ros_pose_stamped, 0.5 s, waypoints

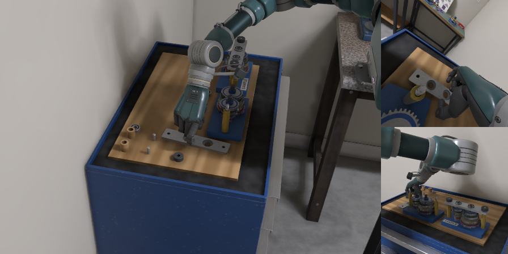R 495 0 30, 0 0 -100, 11 99 0, 29, tips 16 16 107, 16 78 108, 6 43 74, -10 40 66, -21 39 59. Base. Camera 333 950 831, 14 -77 -62, -98 -21 3
pose: {position: {x: 0.4947, y: 0.0000, z: 0.0296}, orientation: {x: 0.057, y: 0.998, z: -0.002, w: 0.001}}
gripper: {position: 0.0295}
thumb: {thumb_x: 0.0162, thumb_y: 0.0159, thumb_z: 0.1072}
index: {index_x: 0.0160, index_y: 0.0776, index_z: 0.1080}
middle: {middle_x: 0.0060, middle_y: 0.0432, middle_z: 0.0741}
ring: {ring_x: -0.0098, ring_y: 0.0399, ring_z: 0.0660}
little: {little_x: -0.0213, little_y: 0.0386, little_z: 0.0593}
base: {forward: 0.0000, left: 0.0000, turn_left: 0.000}

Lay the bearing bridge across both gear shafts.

pose: {position: {x: 0.4949, y: 0.0012, z: 0.0113}, orientation: {x: 0.058, y: 0.998, z: -0.002, w: 0.001}}
gripper: {position: 0.0297}
thumb: {thumb_x: 0.0156, thumb_y: 0.0154, thumb_z: 0.1074}
index: {index_x: 0.0162, index_y: 0.0769, index_z: 0.1080}
middle: {middle_x: 0.0060, middle_y: 0.0432, middle_z: 0.0742}
little: {little_x: -0.0207, little_y: 0.0388, little_z: 0.0586}
base: {forward: 0.0000, left: -0.0001, turn_left: 0.000}
